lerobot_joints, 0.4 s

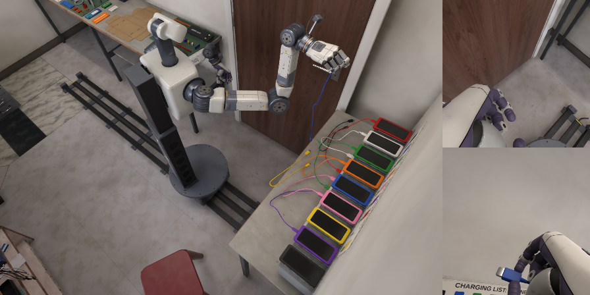R joints 76 36 2 98 -45 -102 27, 446 -625 1371, 31 -65 -69, -18 -75 63, 4, tips 18 33 106, 18 59 109, 6 45 65, -10 42 58, -22 41 53. L joints 15 27 -27 126 52 -96 54, 365 63 842, -51 -44 -74, -86 21 46, 14, tips 17 -26 106, 17 -67 108, 7 -43 74, -10 -40 66, -21 -39 60. Torso joints 663. Base. Camera -317 -1032 2104, 26 48 -84, 79 -60 -10
{"right_j1.pos": 76.1, "right_j2.pos": 36.2, "right_j3.pos": 2.0, "right_j4.pos": 98.3, "right_j5.pos": -44.5, "right_j6.pos": -102.1, "right_j7.pos": 27.4, "right_grip.pos": 4, "right_thumb_x.pos": 17.7, "right_thumb_y.pos": 32.7, "right_thumb_z.pos": 106.3, "right_index_x.pos": 18.3, "right_index_y.pos": 59.3, "right_index_z.pos": 108.6, "right_middle_x.pos": 6.4, "right_middle_y.pos": 44.5, "right_middle_z.pos": 65.1, "right_ring_x.pos": -10.4, "right_ring_y.pos": 42.0, "right_ring_z.pos": 58.4, "right_little_x.pos": -21.7, "right_little_y.pos": 41.1, "right_little_z.pos": 52.8, "left_j1.pos": 14.8, "left_j2.pos": 27.0, "left_j3.pos": -27.0, "left_j4.pos": 126.3, "left_j5.pos": 52.0, "left_j6.pos": -96.4, "left_j7.pos": 54.4, "left_grip.pos": 15, "left_thumb_x.pos": 17.1, "left_thumb_y.pos": -26.2, "left_thumb_z.pos": 106.2, "left_index_x.pos": 17.2, "left_index_y.pos": -67.3, "left_index_z.pos": 107.8, "left_middle_x.pos": 6.5, "left_middle_y.pos": -43.2, "left_middle_z.pos": 74.4, "left_ring_x.pos": -9.7, "left_ring_y.pos": -39.9, "left_ring_z.pos": 65.9, "left_little_x.pos": -21.3, "left_little_y.pos": -38.8, "left_little_z.pos": 59.7, "t1.pos": 662.7, "forward.pos": 0.0, "left.pos": 0.0, "turn_left.pos": 0.0}

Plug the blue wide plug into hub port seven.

{"right_j1.pos": 72.6, "right_j2.pos": 39.9, "right_j3.pos": 12.8, "right_j4.pos": 110.3, "right_j5.pos": -43.2, "right_j6.pos": -101.3, "right_j7.pos": 13.7, "right_grip.pos": 0, "right_thumb_x.pos": 17.8, "right_thumb_y.pos": 35.9, "right_thumb_z.pos": 105.2, "right_index_x.pos": 19.2, "right_index_y.pos": 54.3, "right_index_z.pos": 105.5, "right_middle_x.pos": 6.5, "right_middle_y.pos": 44.6, "right_middle_z.pos": 65.2, "right_ring_x.pos": -10.4, "right_ring_y.pos": 42.0, "right_ring_z.pos": 57.4, "right_little_x.pos": -21.2, "right_little_y.pos": 40.9, "right_little_z.pos": 52.0, "left_j1.pos": 14.8, "left_j2.pos": 27.0, "left_j3.pos": -27.0, "left_j4.pos": 126.3, "left_j5.pos": 51.9, "left_j6.pos": -96.4, "left_j7.pos": 54.4, "left_grip.pos": 15, "left_thumb_x.pos": 17.1, "left_thumb_y.pos": -25.6, "left_thumb_z.pos": 106.8, "left_index_x.pos": 17.1, "left_index_y.pos": -67.2, "left_index_z.pos": 107.9, "left_middle_x.pos": 6.6, "left_middle_y.pos": -43.3, "left_middle_z.pos": 74.6, "left_ring_x.pos": -9.7, "left_ring_y.pos": -39.9, "left_ring_z.pos": 65.9, "left_little_x.pos": -20.8, "left_little_y.pos": -38.8, "left_little_z.pos": 59.1, "t1.pos": 662.7, "forward.pos": 0.0, "left.pos": 0.0, "turn_left.pos": 0.0}
